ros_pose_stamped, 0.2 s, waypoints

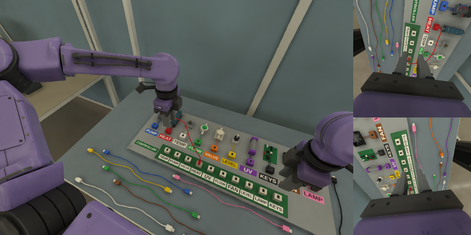R 406 -158 258, 1 3 -100, -100 -1 -1, 28. L 454 232 259, 0 -3 -100, 100 1 0, 28. Base. Camera 121 36 691, 61 30 -73, 45 -89 0
right_pose: {position: {x: 0.4062, y: -0.1580, z: 0.2577}, orientation: {x: -0.710, y: 0.704, z: 0.007, w: 0.013}}
right_gripper: {position: 0.0278}
left_pose: {position: {x: 0.4544, y: 0.2319, z: 0.2592}, orientation: {x: 0.703, y: 0.711, z: -0.008, w: 0.011}}
left_gripper: {position: 0.0278}
base: {forward: 0.0000, left: 0.0000, turn_left: 0.000}

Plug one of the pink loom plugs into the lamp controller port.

right_pose: {position: {x: 0.3893, y: -0.2239, z: 0.2470}, orientation: {x: -0.707, y: 0.707, z: -0.012, w: -0.011}}
left_pose: {position: {x: 0.4128, y: 0.1932, z: 0.2481}, orientation: {x: 0.704, y: 0.710, z: 0.009, w: -0.011}}
